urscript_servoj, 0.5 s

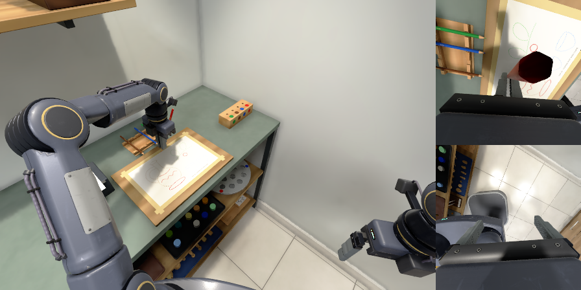R joints -16 -21 -8 126 -23 80 13, 241 -271 166, 0 0 -100, 0 -100 0, 110. L joints 18 37 18 73 -35 76 -14, 541 333 82, -4 6 -100, -37 -93 -4, 6. Torso joints 450. Base. Camera 51 17 627, 69 14 -71, 20 -98 0
servoj([-0.2759, -0.3751, -0.1434, 2.1920, -0.4058, 1.3903, 0.2313]) # right
rq_move(0) # right
servoj([0.3161, 0.6375, 0.3163, 1.2749, -0.6172, 1.3248, -0.2529]) # left
rq_move(241) # left
set_torso([0.450])
set_base([0.000, 0.000, 0.0000])

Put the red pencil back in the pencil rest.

servoj([-0.2757, -0.3747, -0.1440, 2.1927, -0.4060, 1.3892, 0.2313]) # right
servoj([0.3201, 0.6520, 0.3216, 1.2501, -0.6427, 1.3650, -0.3090]) # left
rq_move(254) # left
set_base([0.000, 0.000, 0.0003])
